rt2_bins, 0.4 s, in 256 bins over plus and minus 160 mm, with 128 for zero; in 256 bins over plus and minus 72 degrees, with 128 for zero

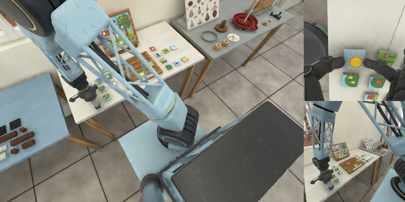R 537 267 22, 4 1 -100, 100 6 4, 39, tips 0 -33 158, 30 115 165, 0 30 160, -30 114 166. Camera -7 169 803, 38 -25 -89, -55 -83 0

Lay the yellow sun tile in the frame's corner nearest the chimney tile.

0 155 87 148 127 126 156 215 128 128 128 128 126 129 128 129 129 128 128 128
